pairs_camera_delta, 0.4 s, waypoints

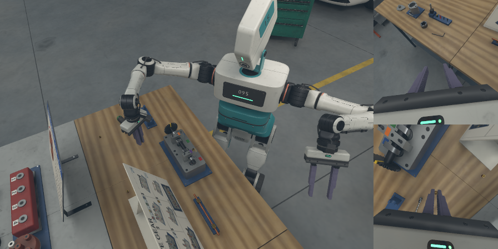R -228 82 1187, 4 67 74, -55 63 -55, 9. L 480 249 873, -2 97 22, -96 -9 27, 50. Base. Camera 1025, -5 -68 -73

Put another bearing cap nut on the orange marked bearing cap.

R: position x=+46 y=-20 z=-15 rotation rx=-1.3 ry=-20.0 rz=-22.3 grip=-9 | L: position x=+0 y=+0 z=+0 | base forward=+0 left=+0 turn_left=+0.0
